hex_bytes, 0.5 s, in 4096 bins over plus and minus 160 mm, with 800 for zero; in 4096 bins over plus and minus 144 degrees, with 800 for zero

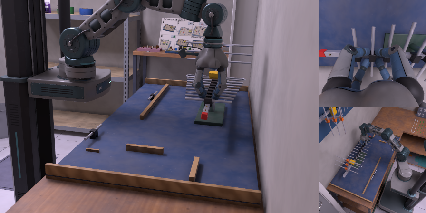R 174 309 1149, 0 100 0, 82 0 57, 26, tips 0 -23 157, 22 0 157, 0 22 157, -25 0 157. Base. Camera 445, 1 29 96, 100 -3 0

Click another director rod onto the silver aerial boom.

7FE8067FB800800800B7180079B80086680080E80087F8027A8800803800800800
